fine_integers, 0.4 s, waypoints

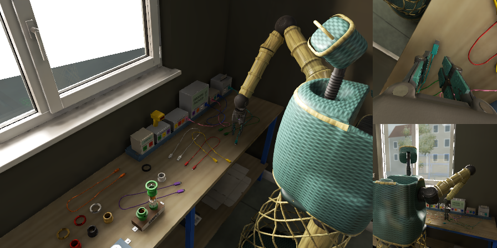R 531 -221 77, 0 0 -100, 93 37 0, 30. Camera -109 1064 1162, 52 -62 -59, -77 -64 1
53149,-22064,7741,-17567,-26004,42,2992

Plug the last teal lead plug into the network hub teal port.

52688,-22037,1713,-17380,-26137,28,2992
